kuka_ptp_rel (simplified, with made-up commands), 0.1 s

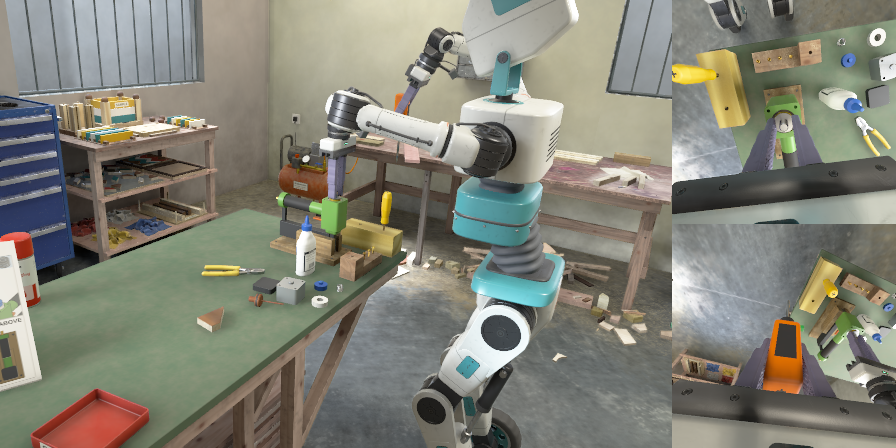R joints 142 52 -106 118 110 -84 54, 428 -194 1165, 42 7 -91, -17 99 0, 42. L joints 103 20 -102 84 -77 84 -121, 499 71 960, 0 0 -100, 5 100 0, 26. Torso joints 356. Base. Camera -213 1430 1429, 43 -83 -35, -88 -48 5

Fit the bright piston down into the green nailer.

R: PTP_REL {A1 -0.07, A2 -0.03, A3 -0.04, A4 -0.08, A5 -0.04, A6 0.04, A7 -0.05}
R: GRIP(31.9)
L: PTP_REL {A1 -0.04, A2 -0.16, A3 -0.02, A4 -0.21, A5 0.07, A6 0.12, A7 -0.05}
